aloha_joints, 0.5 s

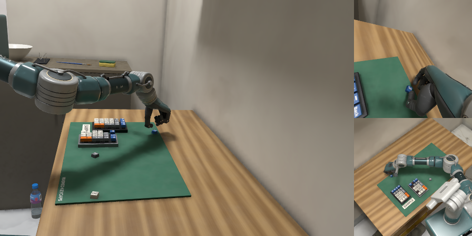R joints 74 16 -82 71 68 -52 11, 647 90 29, -1 0 -100, 70 71 -1, 9, tips 18 30 107, 18 64 108, 7 43 74, -10 40 66, -21 39 59. Torso joints 650. Base. Camera 634 -1065 463, 8 95 -32, 99 -5 9
[1.287, 0.287, -1.423, 1.247, 1.184, -0.912, 0.196, 0.09, 0.018, 0.030, 0.107, 0.018, 0.064, 0.108, 0.007, 0.043, 0.074, -0.010, 0.040, 0.066, -0.021, 0.039, 0.059, 0.650, 0.000, 0.000, 0.000]

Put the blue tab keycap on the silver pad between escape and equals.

[1.253, 0.268, -1.425, 1.199, 1.178, -0.869, 0.156, 0.09, 0.018, 0.029, 0.107, 0.017, 0.063, 0.108, 0.006, 0.043, 0.074, -0.010, 0.040, 0.066, -0.021, 0.039, 0.059, 0.650, 0.000, 0.000, 0.000]
